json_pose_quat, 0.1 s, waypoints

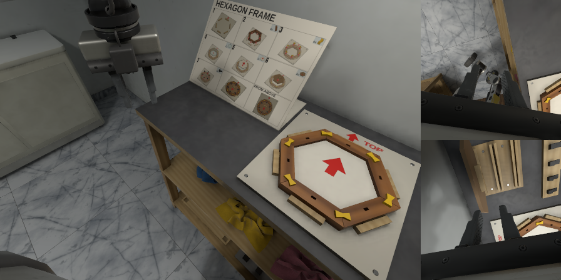R 447 -566 222, -5 3 -100, -86 50 6, 29. L 389 230 211, 0 0 -100, 50 -87 0, 38. Base. Camera 116 19 443, 65 16 -74, 25 -97 0
{"right": {"position": [0.447, -0.566, 0.222], "rotation": [0.014, 0.499, -0.866, -0.025], "gripper": 0.029}, "left": {"position": [0.389, 0.230, 0.211], "rotation": [0.000, -0.966, -0.258, -0.001], "gripper": 0.038}, "base": [0.000, 0.000, 0.000]}

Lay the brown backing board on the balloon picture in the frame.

{"right": {"position": [0.443, -0.586, 0.221], "rotation": [0.018, 0.499, -0.866, -0.028]}, "left": {"position": [0.389, 0.230, 0.212]}}
